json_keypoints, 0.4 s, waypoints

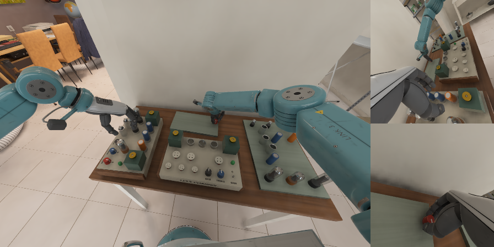R 637 -238 37, 0 0 -100, 59 -81 0, 16, tips 15 29 124, 22 59 126, 4 60 125. L 460 175 214, 1 1 -100, -43 90 0, 45, tips 15 -17 124, 21 -77 125, 4 -77 125. Base. Head -6 47. Camera 145 -9 551, 68 -7 -73, -11 -99 0
{"right": {"points": [636.1, -238.2, 156.6, 626.0, -223.9, 36.5, 647.3, -252.9, 36.7], "thumb": [14.6, 28.5, 124.1], "index": [21.9, 59.4, 125.8], "middle": [3.9, 59.7, 124.9]}, "left": {"points": [459.5, 174.1, 334.4, 446.2, 203.8, 214.4, 474.0, 145.6, 214.3], "thumb": [15.4, -17.1, 124.2], "index": [21.1, -76.6, 125.4], "middle": [3.9, -76.6, 125.1]}, "base": [0.0, 0.0, 0.000], "head": [-0.108, 0.812]}

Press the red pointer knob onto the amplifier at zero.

{"right": {"points": [611.4, -236.2, 180.4, 603.7, -229.3, 60.4, 620.6, -243.3, 60.5], "thumb": [15.9, 40.7, 120.7], "index": [20.8, 49.4, 122.8], "middle": [4.2, 56.6, 123.5]}, "left": {"points": [459.3, 174.1, 334.8, 445.9, 204.0, 214.9, 473.9, 145.6, 214.7], "thumb": [15.5, -16.9, 124.2]}, "base": [0.1, -0.5, -0.001]}
